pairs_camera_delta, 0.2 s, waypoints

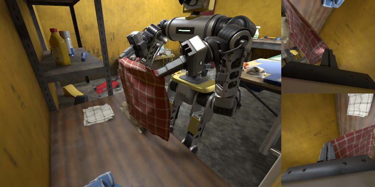R -79 -160 589, -69 66 -29, 39 68 62, 2. L 64 -60 395, -89 42 17, -32 -34 -88, 2. Base. Camera 1269, -2 -89 -46

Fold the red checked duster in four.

R: position x=+0 y=+0 z=+0 rotation rx=+0.0 ry=+0.0 rz=+0.1 grip=-2 | L: position x=+0 y=+0 z=+0 rotation rx=+0.0 ry=+0.0 rz=+0.0 grip=-2 | base forward=+0 left=+0 turn_left=+0.0
